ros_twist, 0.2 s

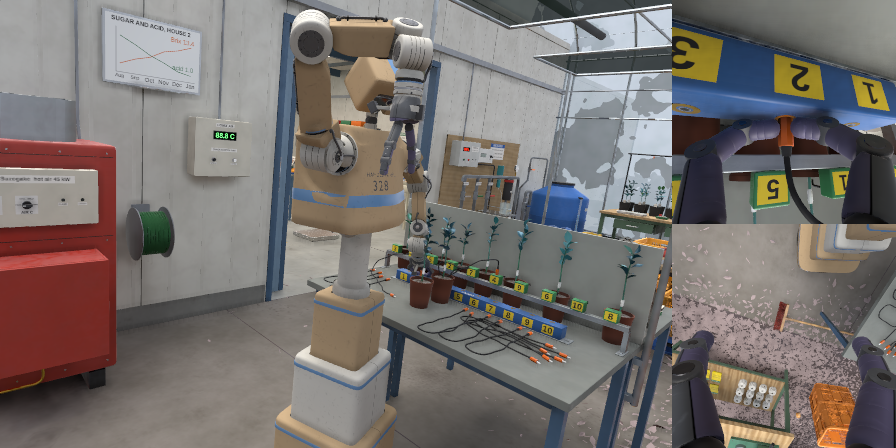R 274 -368 581, 0 0 -100, 0 100 0, 126, tips 0 -74 146, 0 74 147. L 18 658 52, -7 68 -73, -99 -11 0, 8, tips 0 13 129, 0 -11 129. Base. Camera 648 -1255 625, -49 85 -18, 85 52 9

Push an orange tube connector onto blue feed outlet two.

right_twist: {linear: {x: 0.000, y: 0.003, z: 0.001}, angular: {x: 0.00, y: 0.00, z: 0.00}}
right_gripper: {position: 0.126}
right_thumb: {thumb_x: 0.000, thumb_y: 0.000, thumb_z: 0.000}
right_index: {index_x: 0.000, index_y: 0.000, index_z: 0.000}
left_twist: {linear: {x: 0.004, y: 0.000, z: 0.028}, angular: {x: 0.00, y: 0.00, z: 0.00}}
left_gripper: {position: 0.000}
left_thumb: {thumb_x: 0.000, thumb_y: 0.051, thumb_z: 0.048}
left_index: {index_x: 0.000, index_y: -0.066, index_z: 0.077}
cmd_vel: {linear: {x: 0.000, y: 0.000}, angular: {z: 0.00}}
